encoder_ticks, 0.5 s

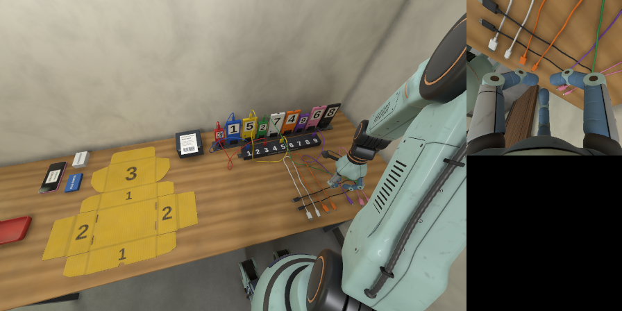R joints 43 24 123 -1 33 42, 242 -280 881, -15 -1 -99, 12 -99 -1, 21, tips 0 -19 133, 16 9 133, -16 9 132. Torso joints 270. Base. Camera 43 192 1509, 56 -14 -82, -24 -97 0
2532,2321,3443,2031,2426,2522,21,0,-19,133,16,9,133,-16,9,132,270,0,0,2048

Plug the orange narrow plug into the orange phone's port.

2571,2383,3511,2004,2312,2899,21,0,-19,133,16,9,132,-16,9,132,270,0,0,2048
